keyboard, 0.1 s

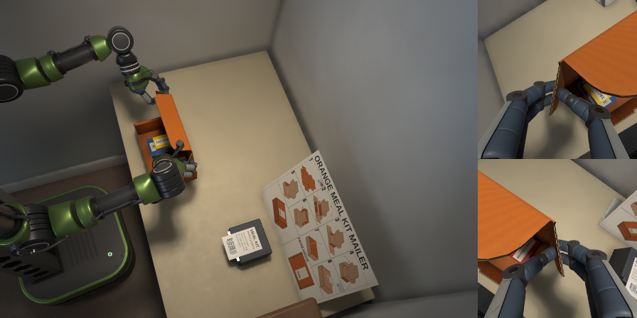R -50 1142 467, 44 81 39, 83 -21 -52, 0, tips 0 -8 143, 12 5 145, -12 6 146. L -148 1140 716, 59 81 1, -27 21 -94, 0, tips 0 6 143, 12 -7 146, -12 -8 146. Base. Camera 2106, 9 91 40, 100 -10 0

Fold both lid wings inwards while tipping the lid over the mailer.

R> a2 w2 i1 e3 j1 L> a1 f1 s2 k2 q3
